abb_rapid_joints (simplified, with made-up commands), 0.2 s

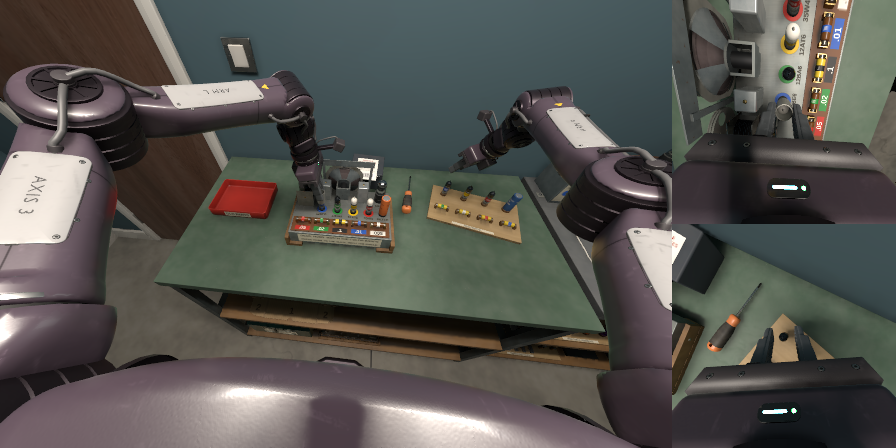R joints 90 23 -102 20 -60 25 66, 760 -325 131, 41 24 -88, 50 -86 0, 30. L joints 105 23 -115 72 -65 27 53, 593 105 134, 0 -21 -98, -100 -1 0, 23. Torso joints 724. Base. Camera 131 7 607, 60 7 -80, 11 -99 0
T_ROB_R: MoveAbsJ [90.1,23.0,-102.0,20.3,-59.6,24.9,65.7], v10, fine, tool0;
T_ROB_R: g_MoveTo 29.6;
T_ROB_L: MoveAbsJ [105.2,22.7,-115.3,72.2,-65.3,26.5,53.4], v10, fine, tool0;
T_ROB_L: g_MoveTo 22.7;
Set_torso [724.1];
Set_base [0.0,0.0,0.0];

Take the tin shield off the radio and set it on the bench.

T_ROB_R: MoveAbsJ [90.1,23.1,-101.9,20.4,-59.6,24.8,65.7], v10, fine, tool0;
T_ROB_L: MoveAbsJ [106.6,22.8,-114.8,72.4,-66.7,27.5,53.3], v80, fine, tool0;
T_ROB_L: g_MoveTo 0.0;
Set_base [0.1,0.0,0.0];
